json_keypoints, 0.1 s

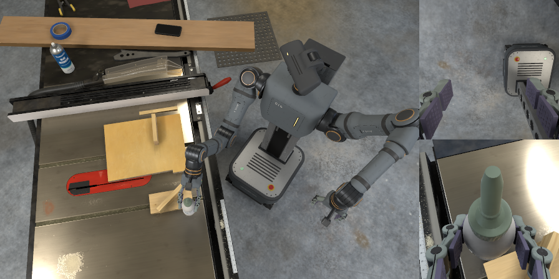R 687 -114 168, 67 31 -68, 42 -91 1, 51. L 402 338 228, 0 0 -100, 0 -100 0, 86. Camera 885 128 1460, -34 -24 -91, -58 81 0
{"right": {"points": [607.3, -151.5, 249.7, 672.4, -82.5, 168.1, 702.3, -146.4, 168.5]}, "left": {"points": [402.3, 338.2, 348.2, 401.9, 285.1, 228.2, 401.9, 391.6, 228.3]}}

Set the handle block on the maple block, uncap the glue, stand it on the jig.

{"right": {"points": [612.9, -120.9, 245.7, 669.2, -45.9, 164.0, 704.7, -100.4, 164.4]}, "left": {"points": [401.6, 338.0, 348.2, 401.2, 304.8, 228.2, 401.3, 371.3, 228.2]}}
